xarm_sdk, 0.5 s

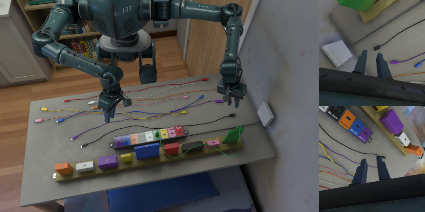R 551 -10 164, 31 -19 -93, 84 -40 37, 23. L 478 526 149, 14 29 -95, -55 -77 -32, 23. Base. Camera 1057 194 1052, -53 1 -85, 1 100 0
right.set_servo_cartesian([551.1, -9.6, 163.8, 158.5, 2.0, 63.5])
right.set_gripper_position(179)
left.set_servo_cartesian([478.3, 526.2, 149.5, -161.6, 2.7, -34.6])
left.set_gripper_position(180)
base.move(0.0, 0.0, 0.0)

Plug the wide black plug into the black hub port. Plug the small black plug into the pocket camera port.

right.set_servo_cartesian([582.3, -85.6, 133.7, 160.8, 18.6, 77.8])
left.set_servo_cartesian([464.4, 548.4, 108.8, -163.7, 19.0, -46.7])
base.move(-0.1, -0.1, 0.0)
